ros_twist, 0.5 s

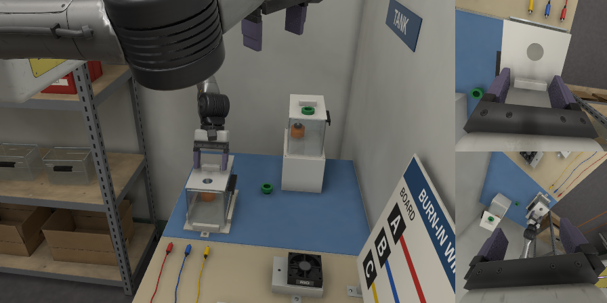R 502 6 594, -1 15 -99, -68 -72 -11, 94. L 330 226 163, -1 -43 -91, -100 2 0, 70. Camera 514 -682 750, -13 85 -51, 99 14 -2

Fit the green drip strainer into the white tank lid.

right_twist: {linear: {x: 0.000, y: 0.000, z: 0.000}, angular: {x: 0.00, y: 0.00, z: 0.00}}
right_gripper: {position: 0.094}
left_twist: {linear: {x: 0.042, y: 0.028, z: 0.054}, angular: {x: -0.08, y: -0.01, z: 0.14}}
left_gripper: {position: 0.058}
